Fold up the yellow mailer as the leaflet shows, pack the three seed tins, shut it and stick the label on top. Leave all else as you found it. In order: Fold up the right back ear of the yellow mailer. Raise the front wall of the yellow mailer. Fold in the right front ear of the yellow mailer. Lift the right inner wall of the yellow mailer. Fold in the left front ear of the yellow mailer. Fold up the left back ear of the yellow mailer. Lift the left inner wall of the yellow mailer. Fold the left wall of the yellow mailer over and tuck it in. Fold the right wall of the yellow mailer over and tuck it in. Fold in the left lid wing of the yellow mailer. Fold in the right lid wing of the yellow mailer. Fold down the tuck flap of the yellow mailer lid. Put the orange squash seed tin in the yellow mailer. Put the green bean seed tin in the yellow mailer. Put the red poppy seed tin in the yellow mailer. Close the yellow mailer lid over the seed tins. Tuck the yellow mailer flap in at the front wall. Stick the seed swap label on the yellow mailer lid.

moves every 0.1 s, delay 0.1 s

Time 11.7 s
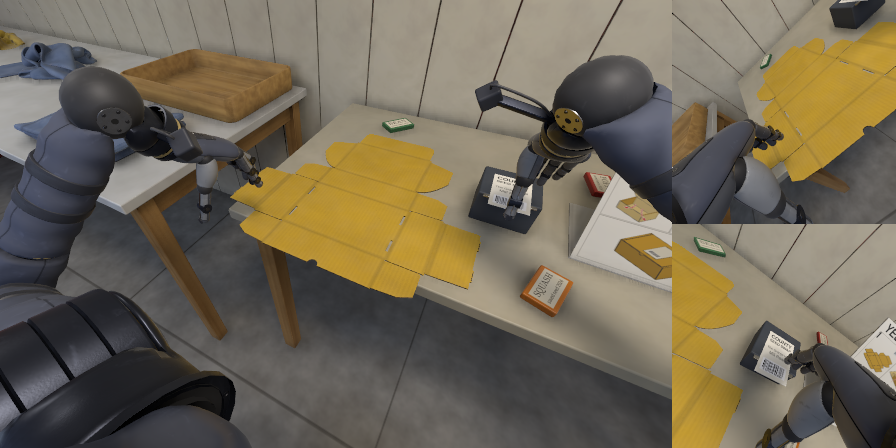C544 R576577350500600500555500583096t515488623i521606624m504606625r487607622l472604602e606557267 L455582352500600500445500417096t515512623i521394624m504394625r487393622l472396602e391588302 E534545

hold
R500499500 L500498500
R500495500e500495500 L500495500e500495500
R500490500e500490500 L500490500e500490499
R500485499e500485500 L500485499e500486499
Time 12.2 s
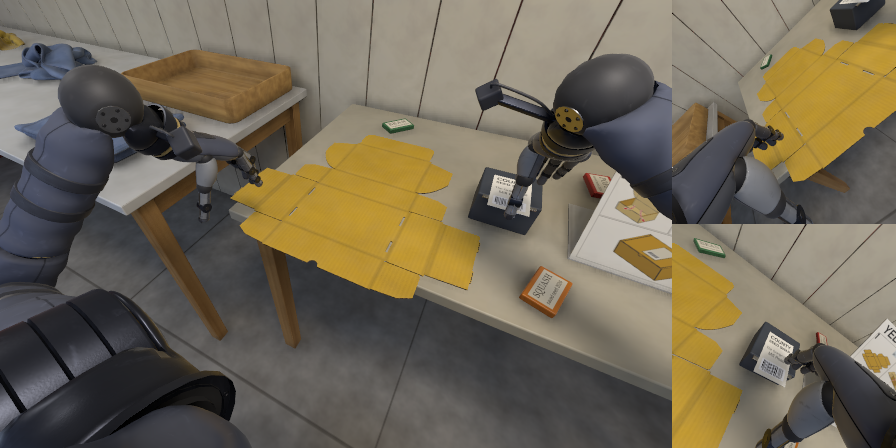C544 R576577350500600500555500583096t515488623i521606624m504606625r487607622l472604602e606556267 L455582352500600500445500417096t515512623i521394624m504394625r487393622l472396602e391588302 E534545

R500482499e500482500 L500482499e500482500
R500478500e500479500 L500478500e500479502
R500475500e499478501 L500475500e500476503
R500476500e500478501 L500476500e500477502
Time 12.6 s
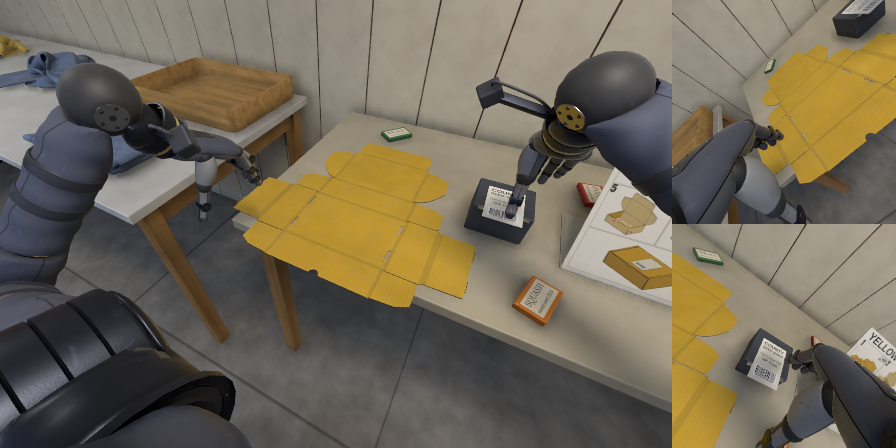C544 R576576350500600500555500583096t515488623i521606624m504606625r487607622l472604602e606557267 L455581352500600500445500417096t515512623i521394624m504394625r487393622l472396602e391589303 E534545

R500479500e500479500 L500479500e500479500
R500480500e500480500 L500481500e500480499
R500480500e500480500 L500480500e500480500
R500480500e500480500 L500479500e500480501
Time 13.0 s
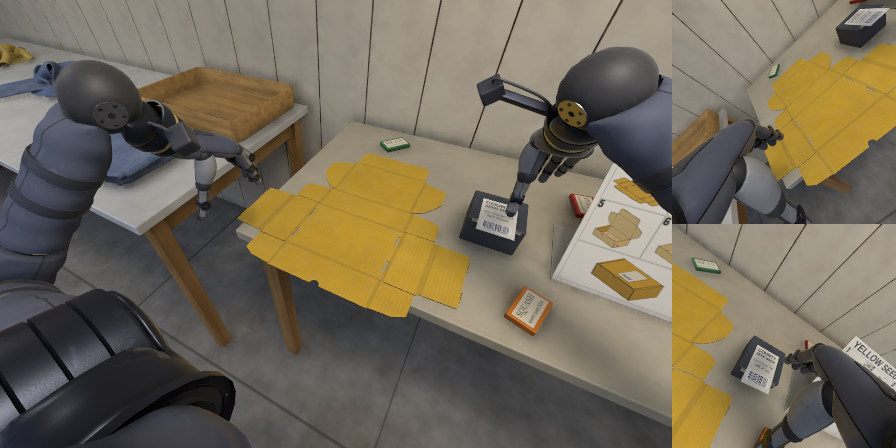C544 R576576350500600500555500583096t515488623i521606624m504606625r487607622l472604602e606557267 L455580352500600500445500417096t515512623i521394624m504394625r487393622l472396602e391588303 E534545

R500480500e500481500 L500480500e500480500
R500480499e500480500 L500480499e500480500
R500481499e500480500 L500481499e500481500
R500481500e500481500 L500481500e500482500
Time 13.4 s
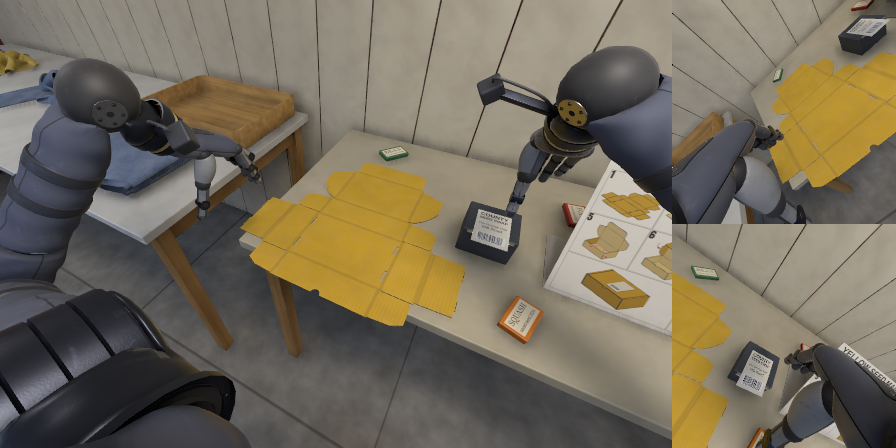C544 R576575350500600500555500583096t515488623i521606624m504606625r487607622l472604602e606556267 L454580352500600500445500417096t515512623i521394624m504394625r487393622l472396602e391587303 E534545

R500481500e500482500 L500482500e500481500
R500482500e500482500 L500482500e500482500
R500482500e500482500 L501482500e500482500
R501482500e500482500 L501482500e500482499
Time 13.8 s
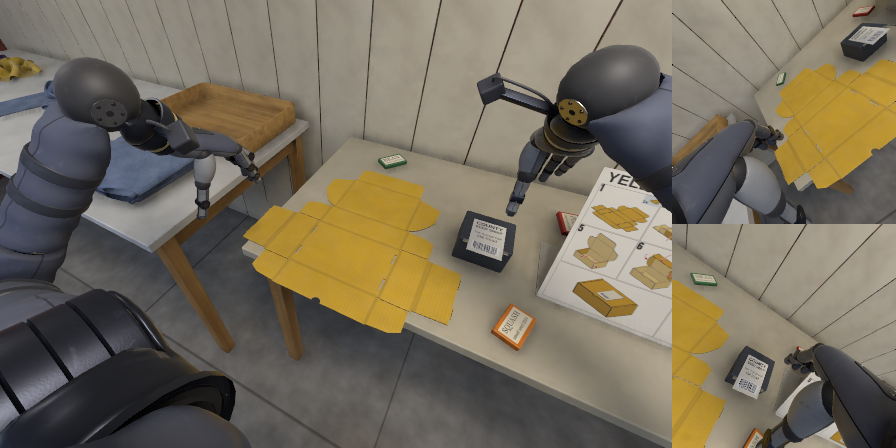C544 R576575350500600500555500583096t515488623i521606624m504606625r487607622l472604602e606556267 L455580352500600500445500417096t515512623i521394624m504394625r487393622l472396602e391587303 E534545

R500480500e500481500 L500480499e500481500
R500481500e500481500 L500481499e500482500
R500482499e500482500 L500482500e500482500
R500483499e501482499 L500483500e500482499
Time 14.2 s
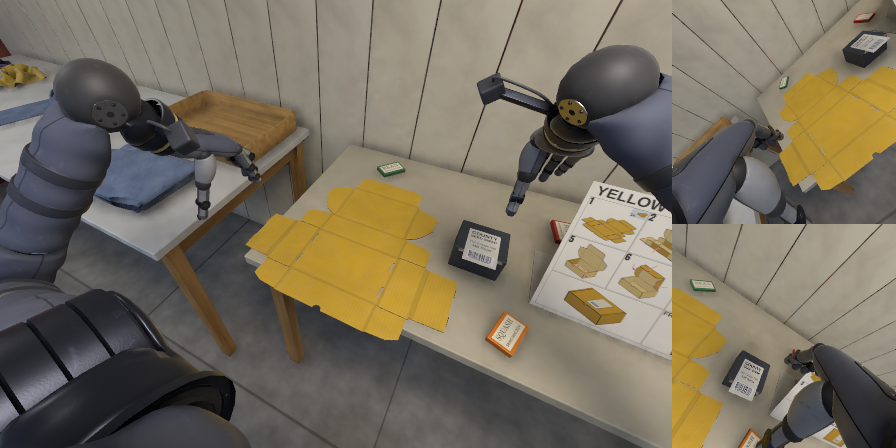C544 R576575350500600500555500583096t515488623i521606624m504606625r487607622l472604602e605557267 L455580352500600500445500417096t515512623i521394624m504394625r487393622l472396602e391588303 E534545

R500482500e500481500 L500482500e500482499
R500481500e500481500 L500481500e500481500
R500481500e500482500 L500480500e500481500
R500482500e500481500 L500481500e500482499
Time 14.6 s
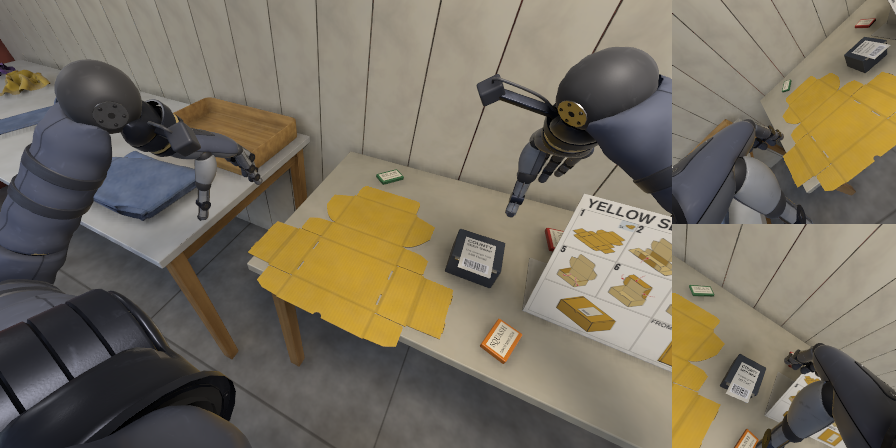C544 R576576350500600500555500583096t515488623i521606624m504606625r487607622l472604602e606557267 L455580352500600500445500417096t515512623i521394624m504394625r487393622l472396602e391588303 E534545

R500485500e501482499 L500485500e500484497
R500490499e501487499 L500490500e500489497
R500495499 L500494500e500494498
R501498500
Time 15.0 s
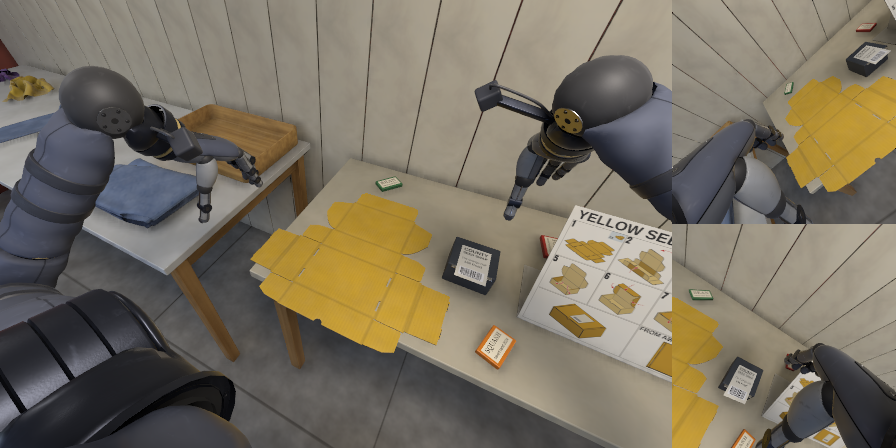C544 R576578350500600500555500583096t515488623i521606624m504606625r487607622l472604602e606557267 L455582352500600500445500417096t515512623i521394624m504394625r487393622l472396602e391588302 E534545

hold
hold
hold
hold
R500500499 L500500499
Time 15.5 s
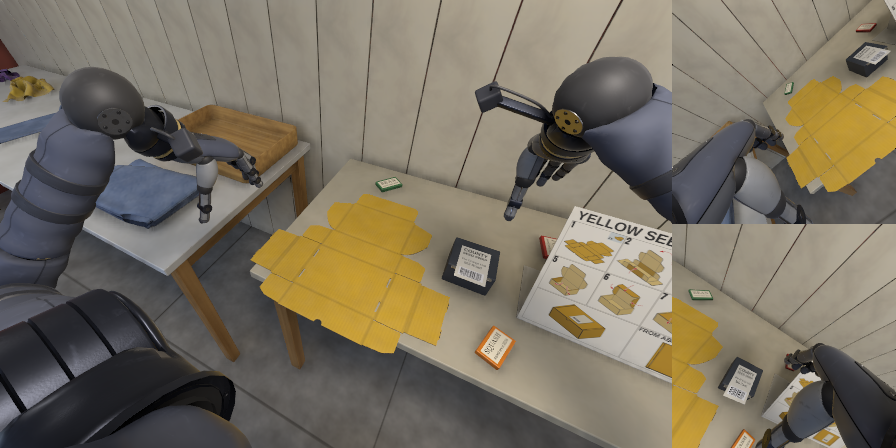C544 R576578350500600500555500583096t515488623i521606624m504606625r487607622l472604602e606557266 L455582352500600500445500417096t515512623i521394624m504394625r487393622l472396602e391588302 E534545

R501504497499498501500
R504510493497494503500e507513492
R508516489496490506500e510521488
R511522484495486507500e513528482
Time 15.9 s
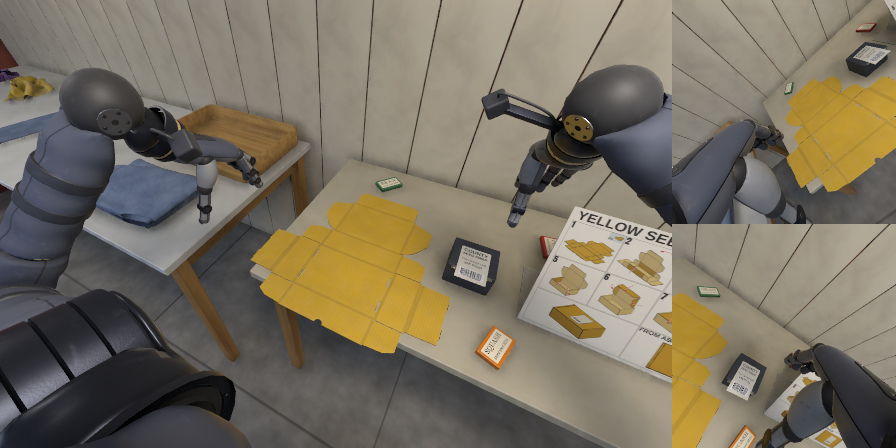C544 R577580349498600498552503586096t515488623i521606624m504606625r487607622l472604602e608559265 L455582352500600500445500417096t515512623i521394624m504394625r487393622l472396602e391588302 E534545

R515526478496483508500e517532474
R518528472497481509500e518535468
R520529467499479509500e516539462
R522529463501478508500e514539457
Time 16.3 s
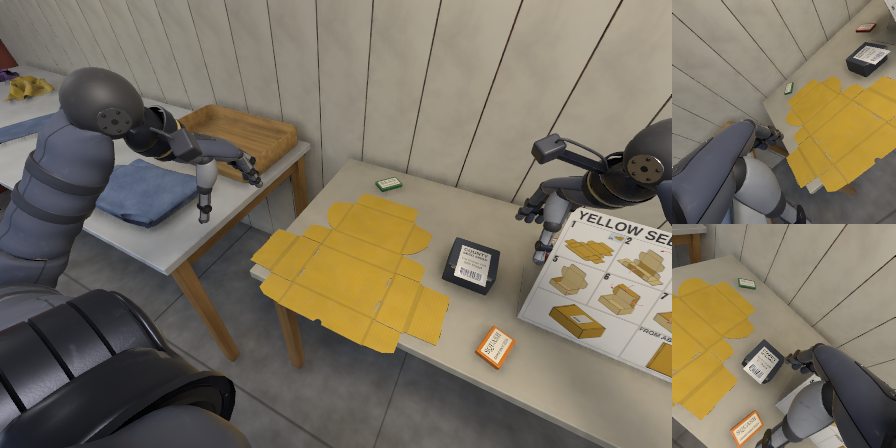C544 R584592337487599489523514596096t515488623i521606624m504606625r487607622l472604602e614573254 L454582352500600500445500417096t515512623i521394624m504394625r487393622l472396602e391588302 E534545

R525528460504479506500e513536451
R527526458506480503500e510532447
R526522456508480501500e507527445
R524518456509482499500e505520445
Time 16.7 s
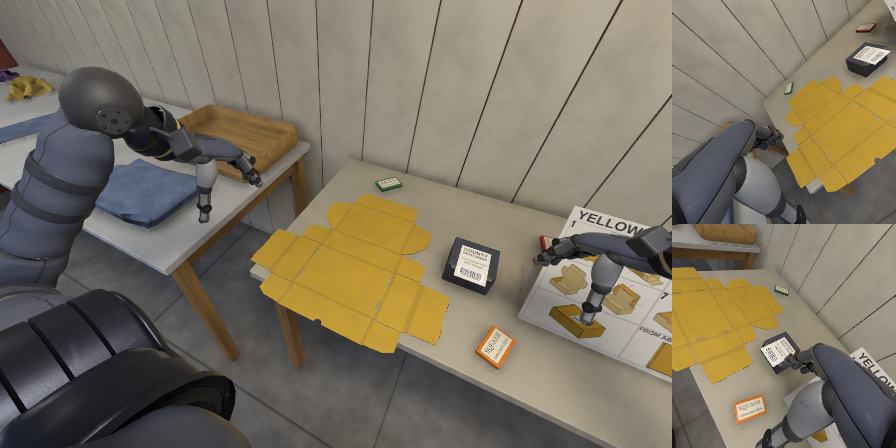C544 R595604319483598491491507599096t515488623i521606624m504606625r487607622l472604602e620589233 L454582352500600500445500417096t515512623i521394624m504394625r487393622l472396602e391588302 E534545

R522515458509484496500e502514448
R519511462508485495500e501508454
R516508468507487494500e500504460 L500500500
R512505474506490494500e499501468
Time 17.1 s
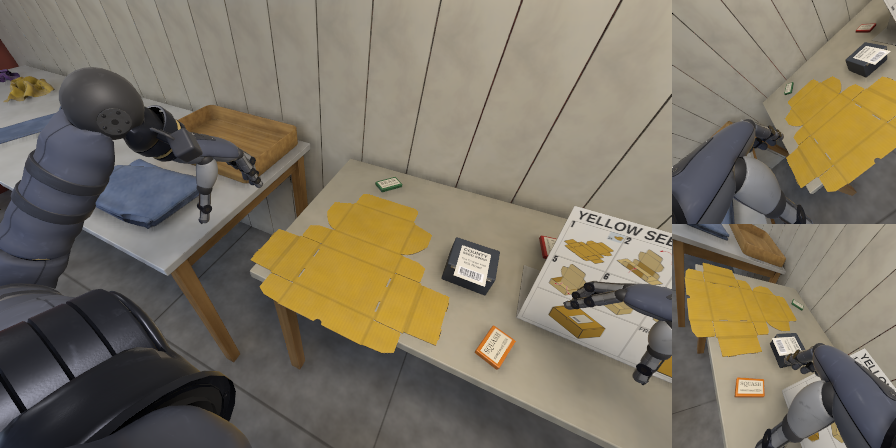C544 R605610302490599502467495594096t515488623i521606624m504606625r487607622l472604602e622596210 L454582352500600500445500417096t515512623i521394624m504394625r487393622l472396602e391588302 E534545

R508503480505492495500e499499475
R506502487503494497500e500499484
R503500493501497498500
hold
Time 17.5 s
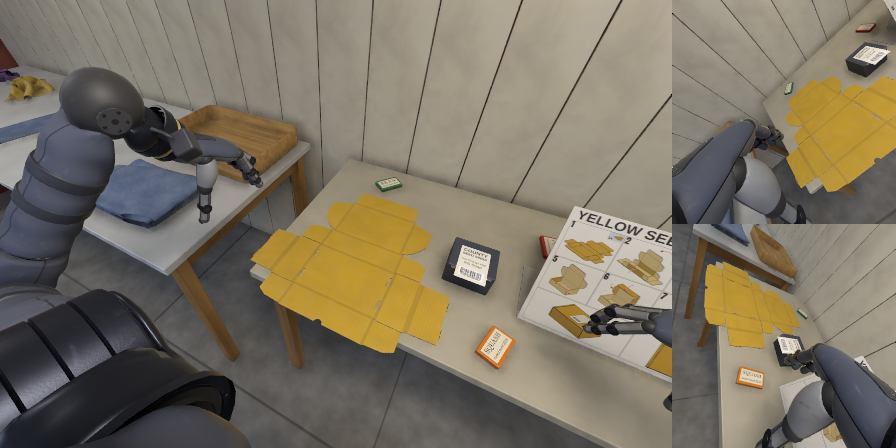C544 R608611295496600508456491589096t515488623i521606624m504606625r487607622l472604602e622596198 L455582352500600500445500417096t515512623i521394624m504394625r487393622l472396602e391588302 E534545

hold
hold
hold
L501500500
L503502501500502500500
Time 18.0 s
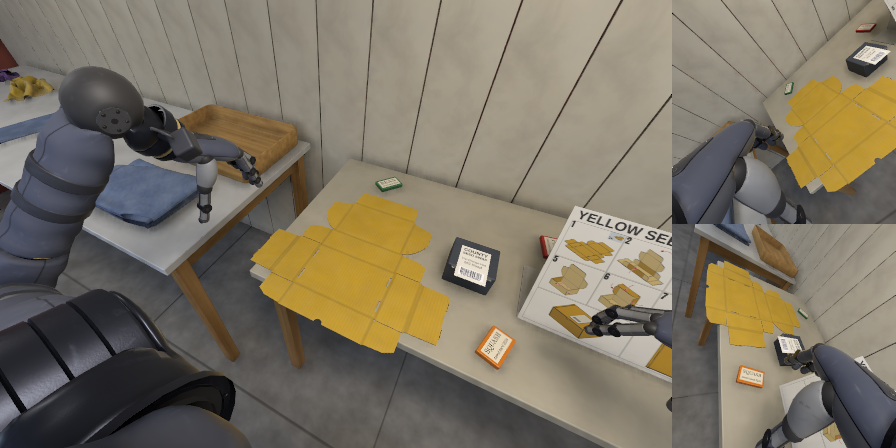C544 R608611294497600508456491589096t515488623i521606624m504606625r487607622l472604602e622595197 L455582352500600500445500417096t515512623i521394624m504394625r487393622l472396602e391588302 E534545

L506504502499504499500e503503502
L509507504498505498500e506506504
L513509505498507498500e508508506
L517511505499510498500e509508507
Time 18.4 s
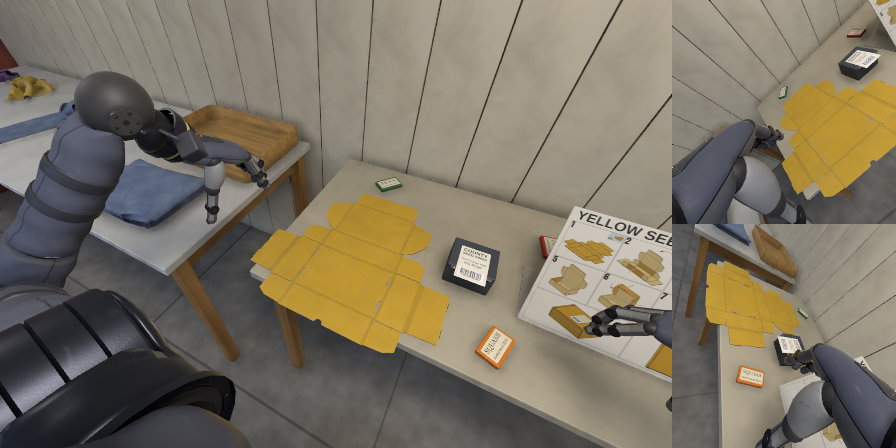C544 R608611294497600508456491589096t515488623i521606624m504606625r487607622l472604602e622595197 L458585353502600498439499420096t515512623i521394624m504394625r487393622l472396602e392589303 E534545

L521513506499511497500e510508508
R500500500 L525514506498513497500e513510511
L528515506498514497500e516511513
L532516505499515496500e517511512
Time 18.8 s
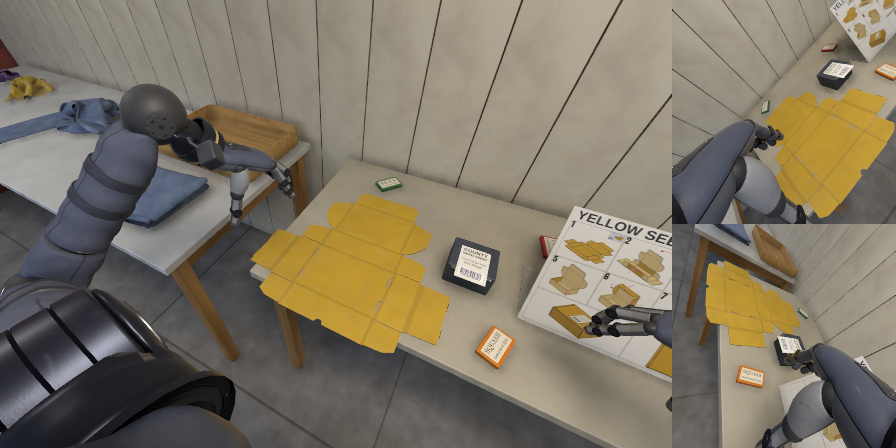C544 R608611294497600508456491589096t515488623i521606624m504606625r487607622l472604602e622595197 L468590356505600494425500433096t515512623i521394624m504394625r487393622l472396602e397593307 E534545

L535517504500517496500e518510513
L537516503501517496500e519509514
L539516502501517497500e520508515
L540516501502517497500e521506516
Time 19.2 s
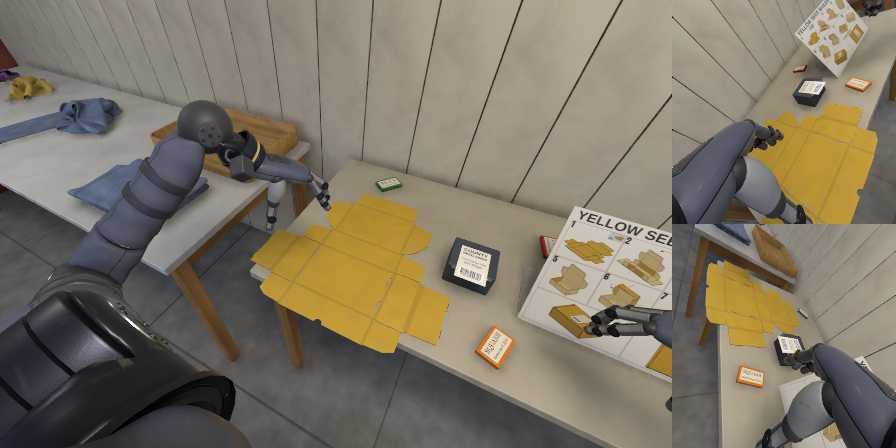C544 R608611294497600508456491589096t515488623i521606624m504606625r487607622l472604602e622595197 L484598357508599493411504454096t515512623i521394624m504394625r487393622l472396602e404597314 E534545

L540515499502517497500e521505515
L539514497503517497500e520503515
L537513496504516498500e519501514
L533513495504514498500e518499513
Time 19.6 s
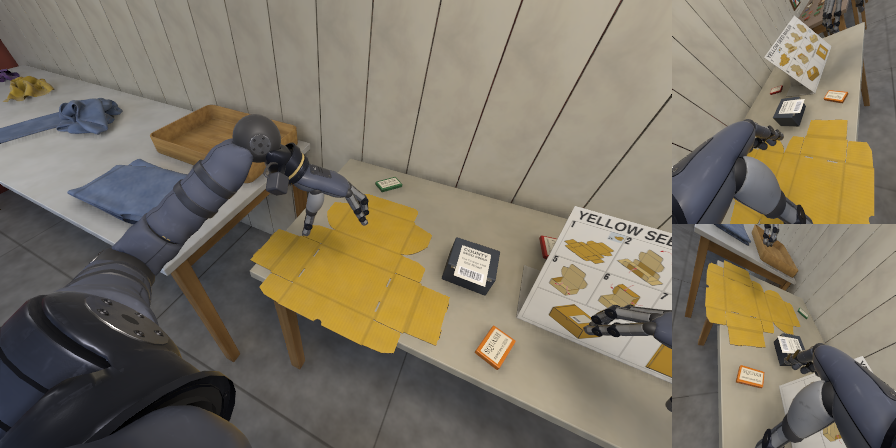C544 R608612294497600508456491589096t515488623i521606624m504606625r487607622l472604602e622595197 L502605357509599494402507480096t515512623i521394624m504394625r487393622l472396602e414598321 E534545

L530511495503512499500e515498512
L526510495503511499500e514498511
L521508496503510499500e512497509
L517507497503508499500e509497507
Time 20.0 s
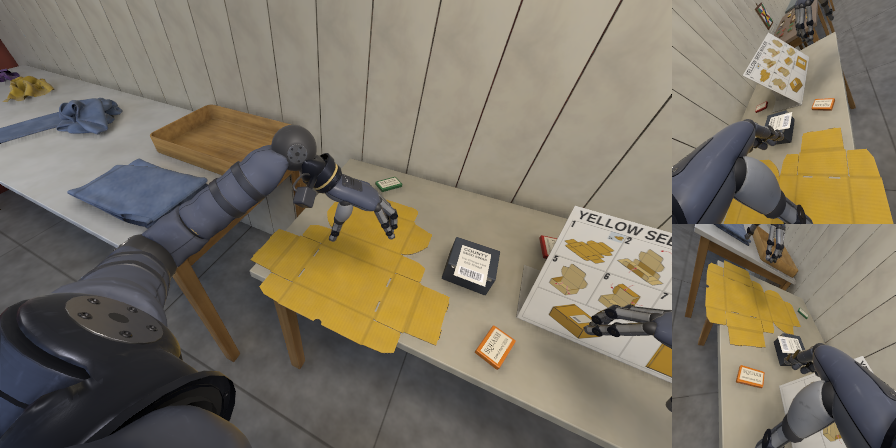C544 R608611294496600508456491589096t515488623i521606624m504606625r487607622l472604602e622595197 L514609355509600497400509499096t515512623i521394624m504394625r487393622l472396602e421597327 E534545

L512505498502506500500e507498505
L508503498501503500500e505499503
L504501499501501500500e501499501
hold
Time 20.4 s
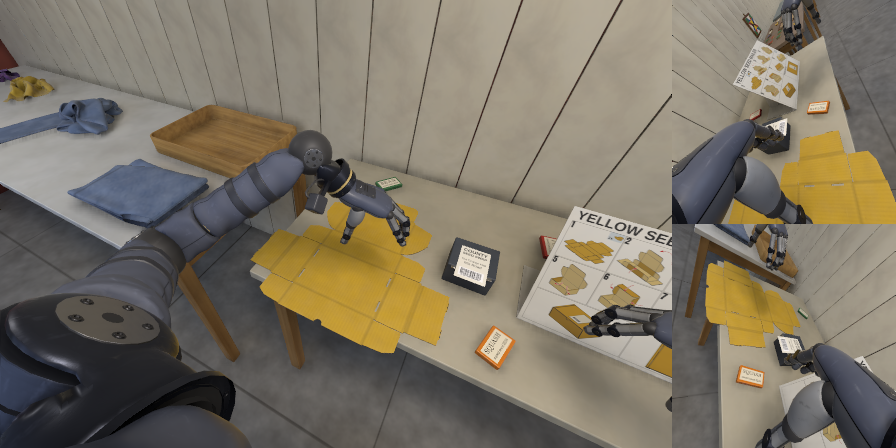C544 R608612294496600508456491589096t515488623i521606624m504606625r487607622l472604602e622595197 L519612355508600499401508506096t515512623i521394624m504394625r487393622l472396602e425596330 E534545

L499500500
hold
hold
B500500501
B500500506
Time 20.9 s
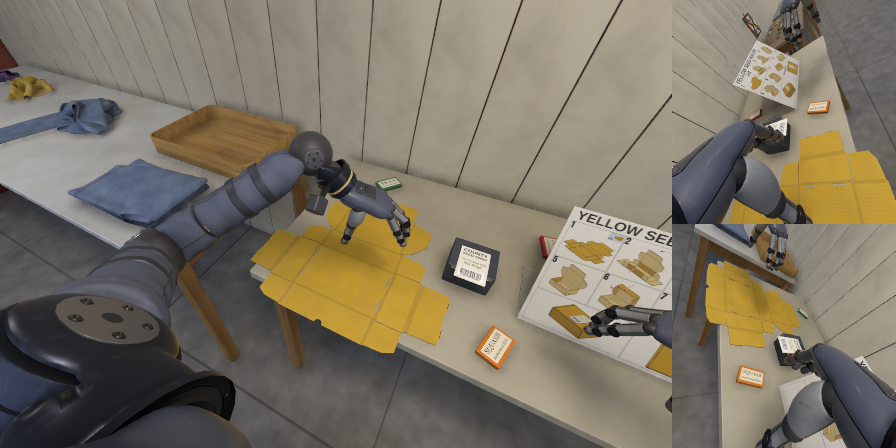C544 R608612294496600508456491589096t515488623i521606624m504606625r487607622l472604602e622595197 L519612354508600499401508507096t515512623i521394624m504394625r487393622l472396602e425596330 E534545

B500500515
B500500523
R499500501 B500500530
R499500501 B500500538
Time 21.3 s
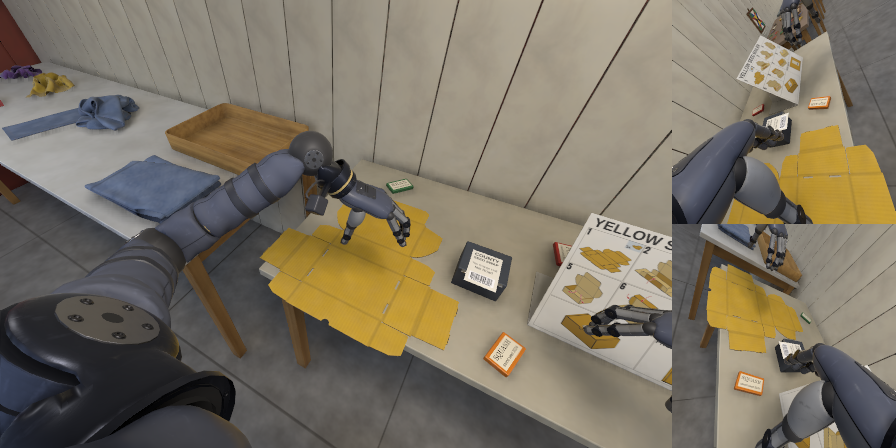C544 R608612294496600508456491589096t515488623i521606624m504606625r487607622l472604602e621596197 L519612355508600499401508507096t515512623i521394624m504394625r487393622l472396602e425596330 E534545

L499500500 B500500545
B500500551
B500500556
R499500501 L499500500 B500500562
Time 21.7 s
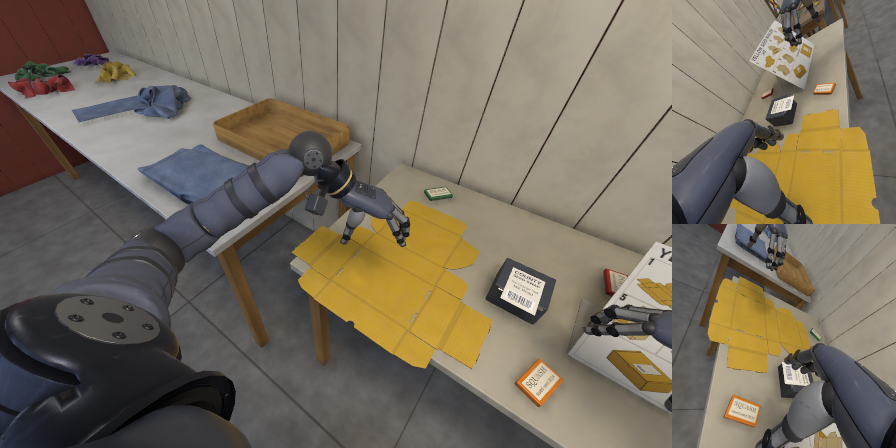C544 R608612295496600508456491589096t515488623i521606624m504606625r487607622l472604602e621596195 L519612354508600499401508507096t515512623i521394624m504394625r487393622l472396602e427596332 E534545

B500500567
B500500571
L499499500 B500500574
B500500577
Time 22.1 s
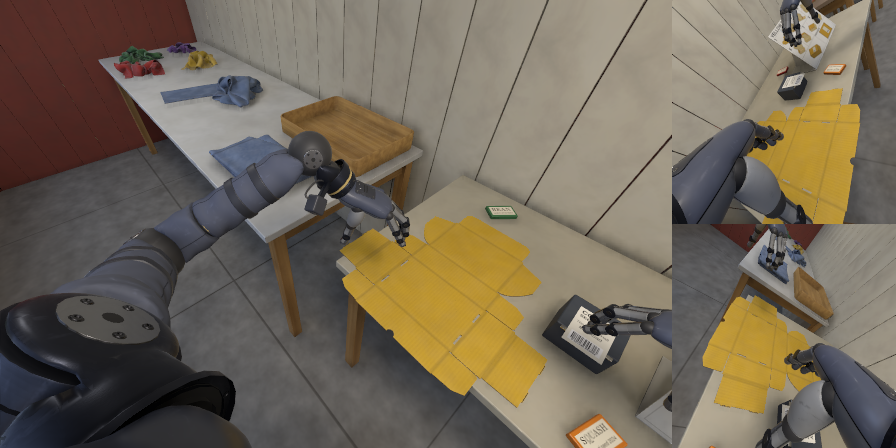C544 R608612295496600508456491589096t515488623i521606624m504606625r487607622l472604602e621596198 L519612354508600499401508507096t515512623i521394624m504394625r487393622l472396602e424596330 E534545

B500500579
B500500581
B500500582
R499499500 B500500581
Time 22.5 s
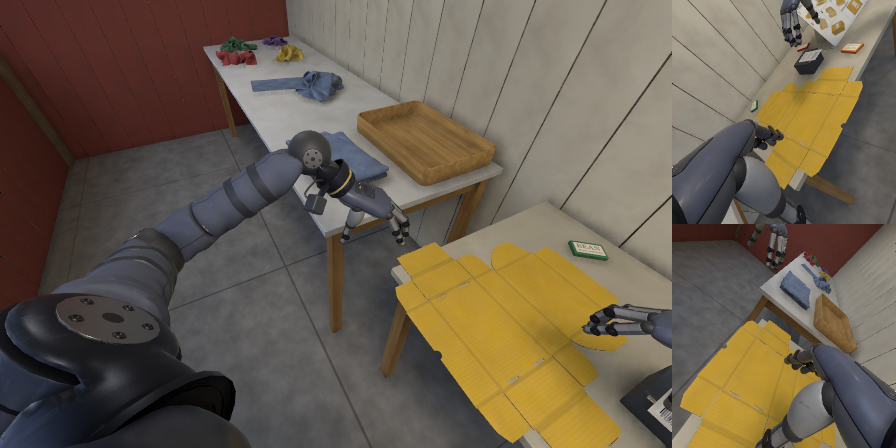C544 R608612295496600508456491589096t515488623i521606624m504606625r487607622l472604602e621596194 L519612355508600499401508507096t515512623i521394624m504394625r487393622l472396602e428596332 E534545

B500500580
B500500578
B500500575
B500500572
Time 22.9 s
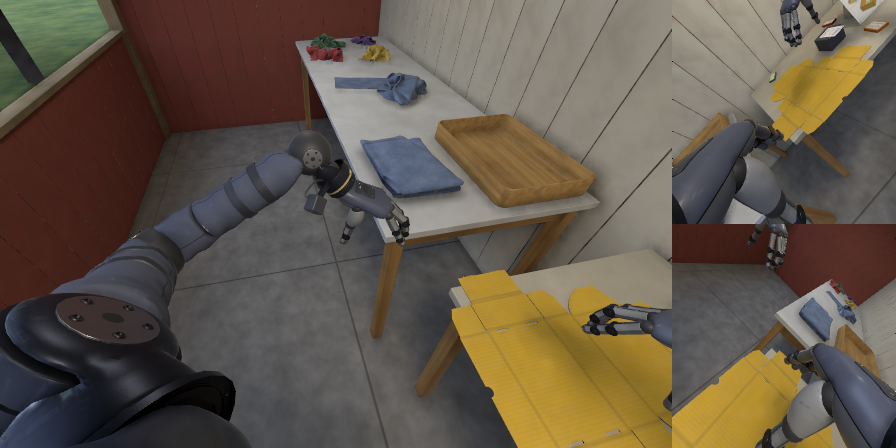C544 R608612295496600508456491589096t515488623i521606624m504606625r487607622l472604602e621596194 L519612355508600499401508507096t515512623i521394624m504394625r487393622l472396602e428596332 E534545

B500500568
B500500563
R501500499 B500500558
B500500552
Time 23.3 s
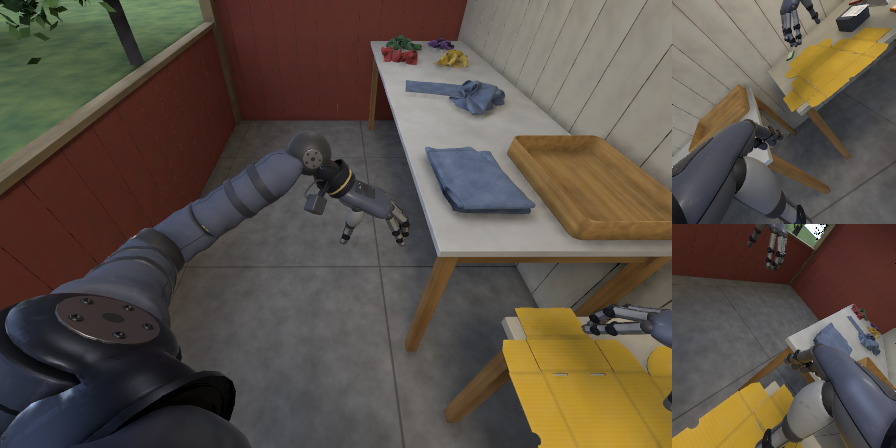C544 R608612295496600508456492589096t515488623i521606624m504606625r487607622l472604602e621596195 L519612354508600499401508507096t515512623i521394624m504394625r487393622l472396602e427596331 E534545

B500500546
R500500499 L501500500 B500500539
B500500531
B500500524
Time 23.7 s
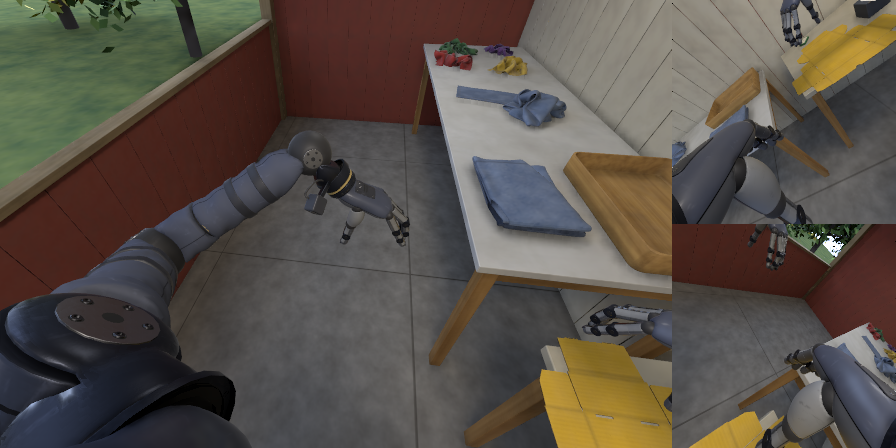C544 R608612295497600508456492589096t515488623i521606624m504606625r487607622l472604602e621596196 L519612355508600499401508507096t515512623i521394624m504394625r487393622l472396602e426596331 E534545

R501500499 L501500499 B500500516
R501500498 B500500508
B503500502
B512500500
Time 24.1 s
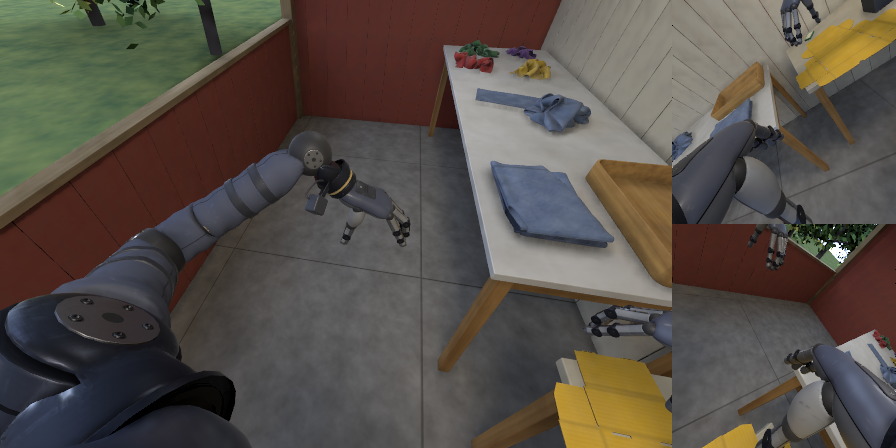C544 R609612294497600508456492589096t515488623i521606624m504606625r487607622l472604602e622595197 L519612355508600499401508507096t515512623i521394624m504394625r487393622l472396602e425596330 E534545

L501500501 B524500500
R502502504 B536500500
B547500500
B555500500
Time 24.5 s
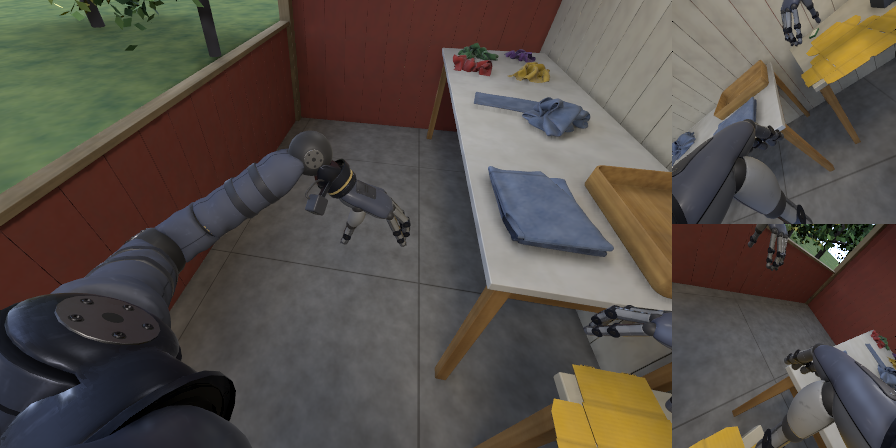C544 R609611295497600508456491589096t515488623i521606624m504606625r487607622l472604602e621596196 L519611355509600500401509507096t515512623i521394624m504394625r487393622l472396602e424596329 E534545

B560500500
B562500500
B561500500
B558500501
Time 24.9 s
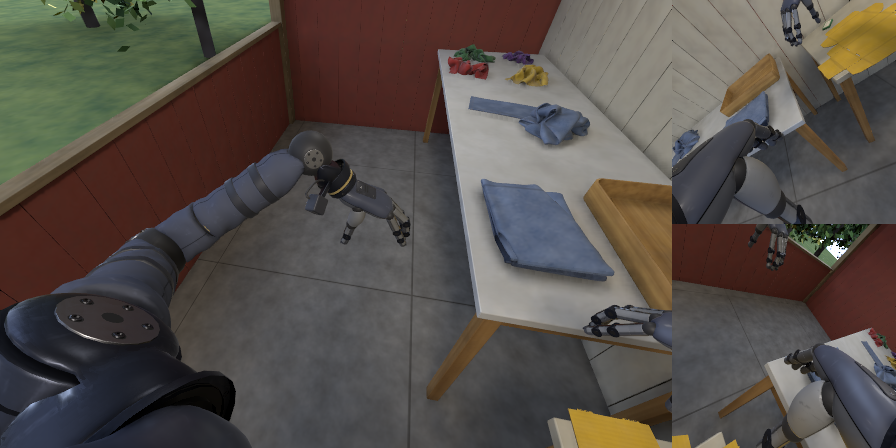C544 R608612294496600508456491589096t515488623i521606624m504606625r487607622l472604602e620596194 L519612355508600499401508507096t515512623i521394624m504394625r487393622l472396602e423596327 E534545

B552500501
B543500500
B533500500
B521500500
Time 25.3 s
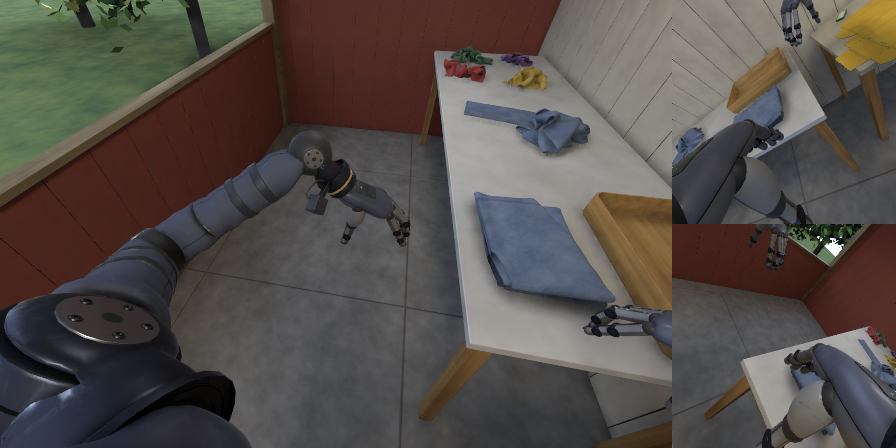C545 R608612294496600507456492589096t515488623i521606624m504606625r487607622l472604602e620595195 L519612354508600499401508507096t515512623i521394624m504394625r487393622l472396602e423596328 E534545

hold
B501500496
B499500488
B499500479
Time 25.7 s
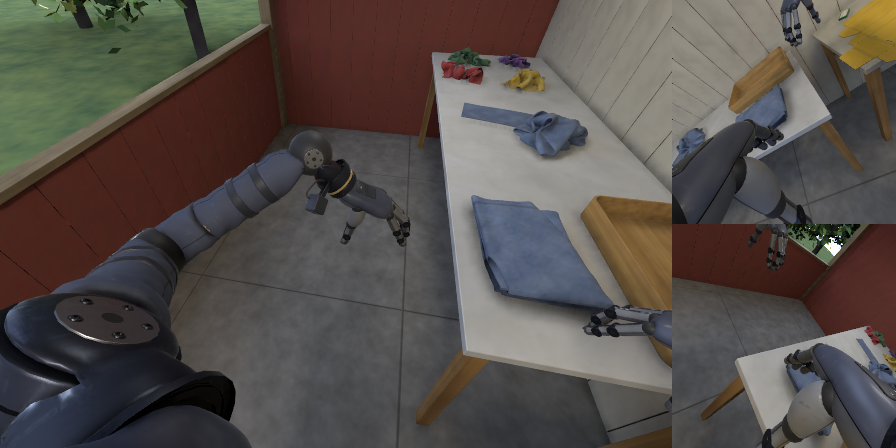C544 R608612294496600508456492589096t515488623i521606624m504606625r487607622l472604602e622596197 L519612354508600499401508507096t515512623i521394624m504394625r487393622l472396602e425596330 E534545

R502501500 L503501501 B500500471
B500500464
L501500499500501500500 B500500457
R500499498 B500500450
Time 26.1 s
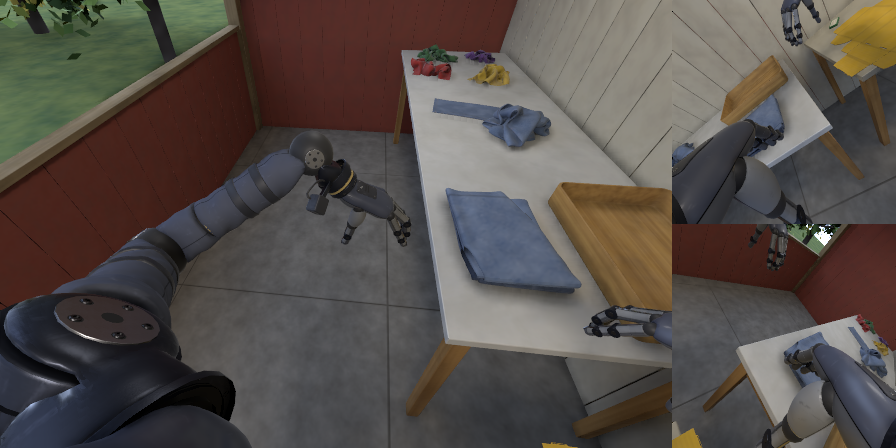C544 R608612294496600508456492589096t515488623i521606624m504606625r487607622l472604602e622595199 L519612354508600499401508507096t515512623i521394624m504394625r487393622l472396602e423596329 E534545

L500499499 B500500443
B500500438
B500500433
B500500429
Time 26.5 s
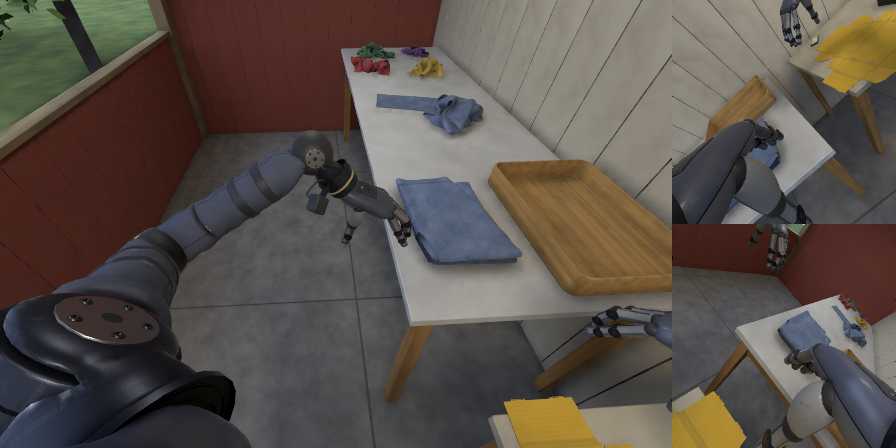C544 R609612294496600508456491589096t515488623i521606624m504606625r487607622l472604602e622595200 L520612354508600499401508507096t515512623i521394624m504394625r487393622l472396602e423596328 E534545

R500500499500501500500 B500500425
B500500423
B500500421
B500500419
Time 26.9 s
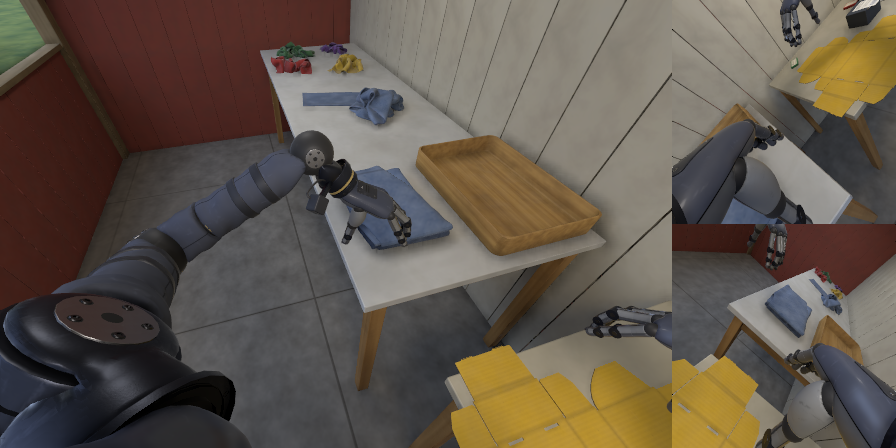C544 R609612294496600508457491590096t515488623i521606624m504606625r487607622l472604602e622595201 L520612354508600499401508507096t515512623i521394624m504394625r487393622l472396602e422596328 E534545

B500500419
L500500499 B500500420
B500500422
B500500424
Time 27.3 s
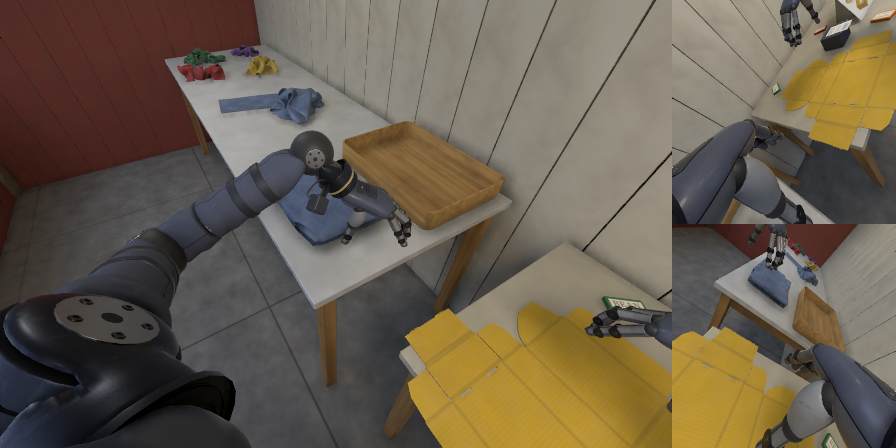C544 R609612294496600508457491590096t515488623i521606624m504606625r487607622l472604602e621595197 L520612354508600499401508507096t515512623i521394624m504394625r487393622l472396602e425596330 E534545

B500500427
B500500431
B500500436
B500500442
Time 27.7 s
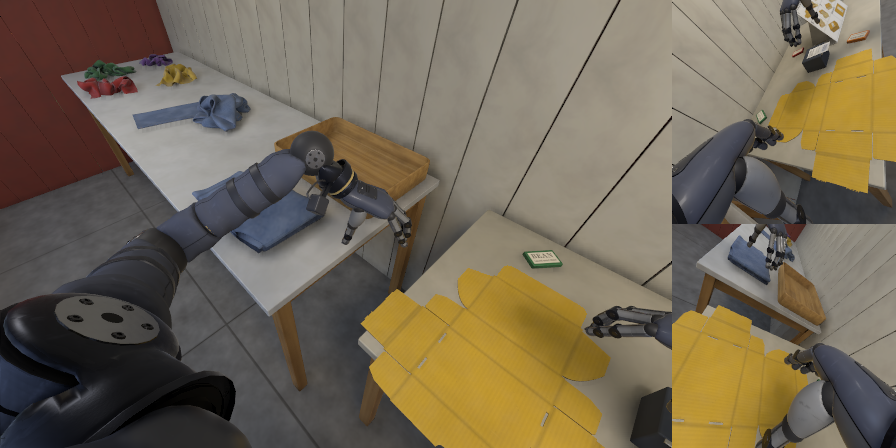C544 R609612294496600508457491590096t515488623i521606624m504606625r487607622l472604602e621595197 L520612354508600499401508507096t515512623i521394624m504394625r487393622l472396602e425596330 E534545

B500500448
B500500455
B500500462
R499500501 L499500501 B500500469
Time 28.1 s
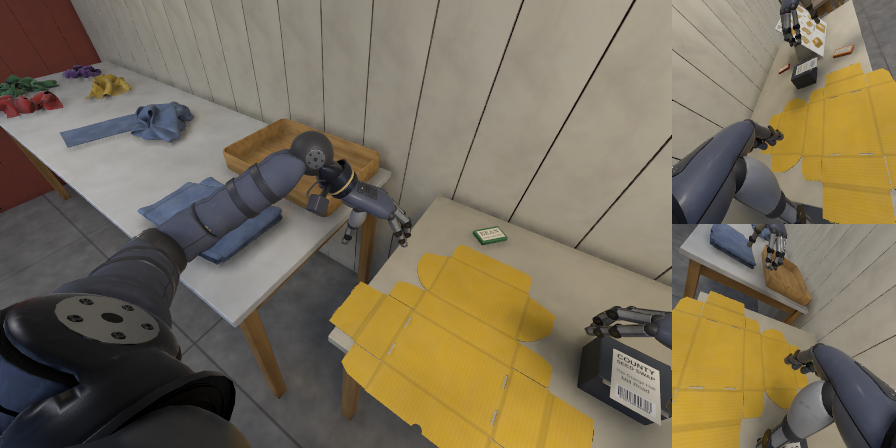C544 R609612294496600508457491590096t515488623i521606624m504606625r487607622l472604602e622595199 L520612354508600499401508507096t515512623i521394624m504394625r487393622l472396602e424596329 E534545

B500500477
R499500501500499500500 L498500500 B500500485
L498500500
hold
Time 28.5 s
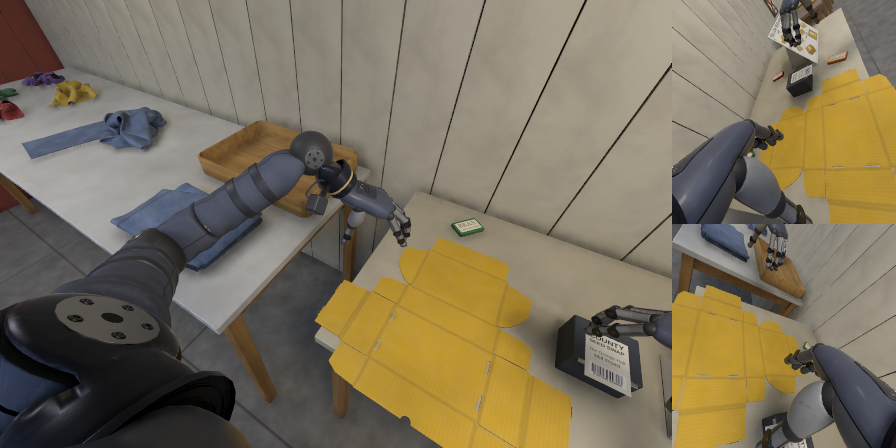C544 R608612294496600508456491589096t515488623i521606624m504606625r487607622l472604602e621596197 L519612354508600499401508507096t515512623i521394624m504394625r487393622l472396602e425596330 E534545

hold
hold
hold
E499500
E486504
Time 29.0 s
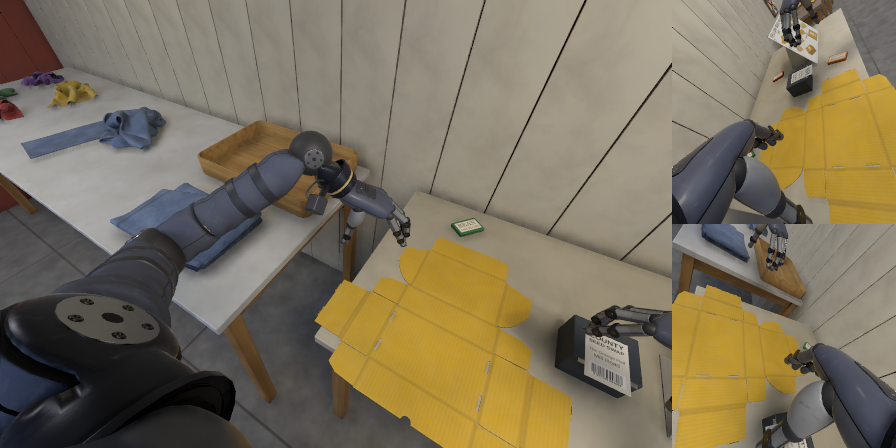C544 R608612294496600508456491589096t515488623i521606624m504606625r487607622l472604602e621596197 L519612354508600499401508507096t515512623i521394624m504394625r487393622l472396602e425596330 E534545

E459513
E426523
E402530
E395532
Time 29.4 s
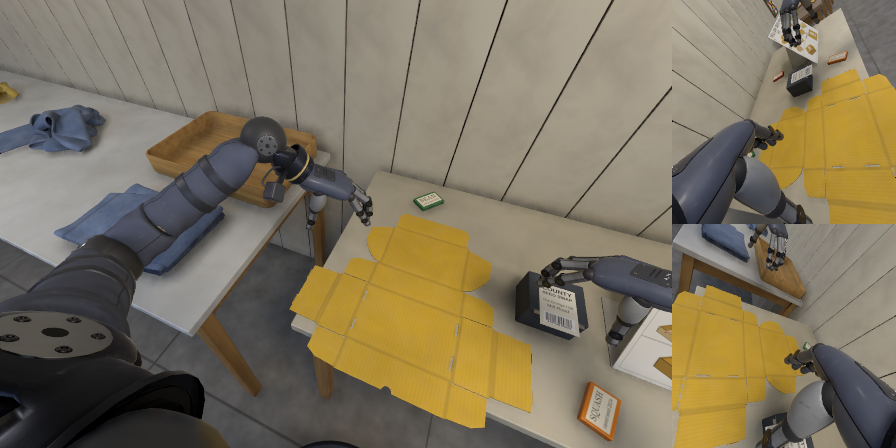C547 R598611310495600507444491582096t515488623i521606624m504606625r487607622l472604602e625595216 L501611356508600501401508493096t515512623i521394624m504394625r487393622l472396602e411595318 E526547

E408528
E439518
hold
hold
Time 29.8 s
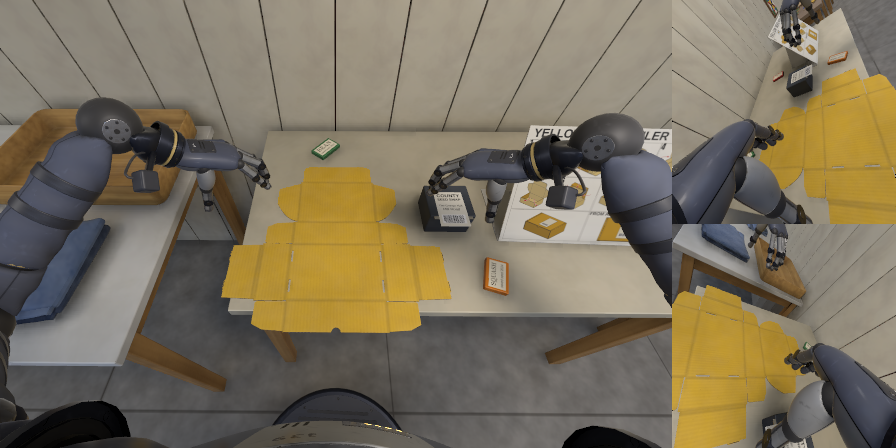C554 R558609345493600505415491552096t515488623i521606624m504606625r487607622l472604602e621593270 L450609347507600504412508453096t515512623i521394624m504394625r487393622l472396602e384593276 E501555

hold
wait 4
Ri499500500m500496500
Ri497500500m500476497r500484501l500495502
Ri496500500m501450480r500456492l502471507
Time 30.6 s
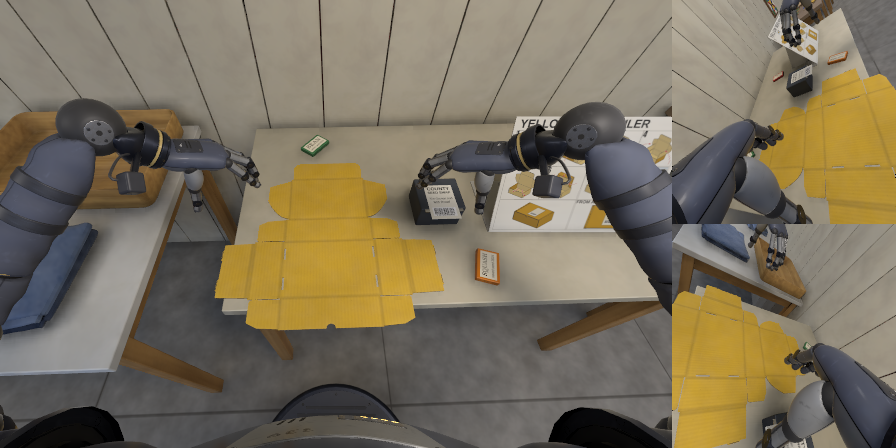C555 R555609346493600504414491550096t515488623i521606624m504605625r487607622l472604602e620592273 L448609346507600504413508451096t515512623i521394624m504394625r487393622l472396602e383593273 E500555

Ri495500500m502446456r502438465l506442491
Rm502467457r503453448l507442463
Rm501488475r502480458l505469455
Rr501497481l501493468
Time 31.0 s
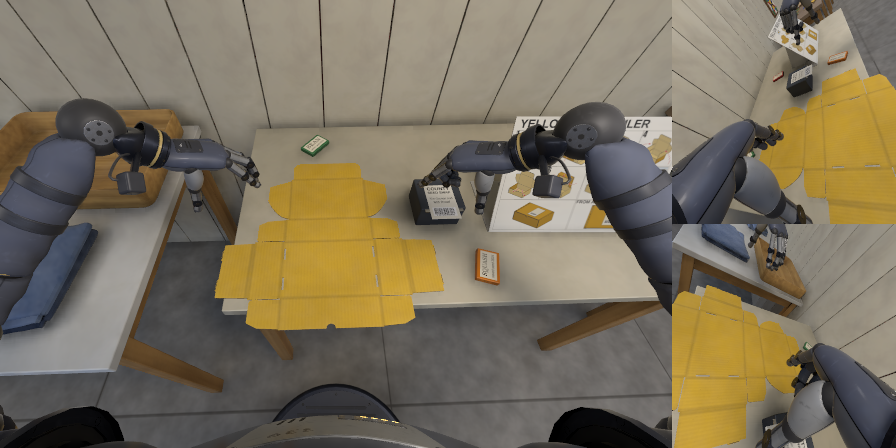C555 R555609346493600504414491550074t515488623i516605624m505549593r489549600l476556603e620592273 L448609346507600504413508451096t515512623i521394624m504394625r487393622l472396602e383593273 E500555

Rm500499495l500500490
Rr500500498l501500498
Rr500500498l501500498
R498505503501499500500t500505502i500489502r500501497l500501497 L504505500500501500500
